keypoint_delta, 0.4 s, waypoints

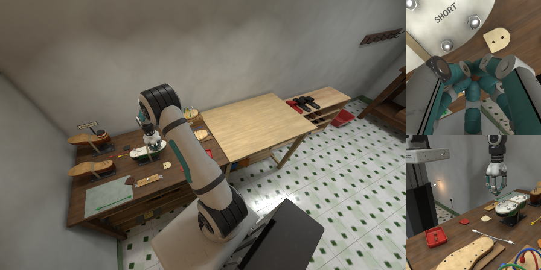R -308 802 599, 0 100 0, 43 1 -90, 7, tips 0 -11 146, 12 -5 146, 6 11 146, -7 9 145, -10 -3 145. Base. Camera 978, 0 75 66, 100 0 0

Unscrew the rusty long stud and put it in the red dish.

R599514512508501492496501504t500505497i492505495m497490494r506496496l507502495 B500500500
